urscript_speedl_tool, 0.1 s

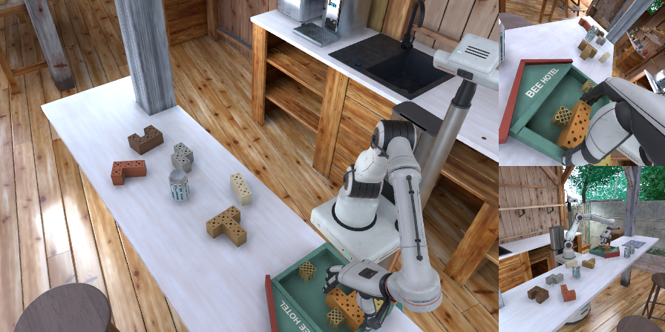R 285 1060 562, 2 100 0, -60 1 80, 121, tips 22 -1 177, 34 142 179, 9 141 178, -14 61 79, -31 59 72. Base. Camera 1133, 1 69 73, 100 -1 0

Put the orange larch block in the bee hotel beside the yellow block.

speedl(in_tool([0.001, 0.005, 0.003, 0.00, 0.00, 0.00]), a=5)
rq_move(3)
set_thumb([0.000, 0.000, 0.000])
set_index([0.000, 0.012, -0.007])
set_middle([0.000, 0.000, 0.000])
set_ring([0.000, -0.004, 0.034])
set_little([0.001, -0.008, 0.024])
set_base([0.000, 0.000, 0.00])
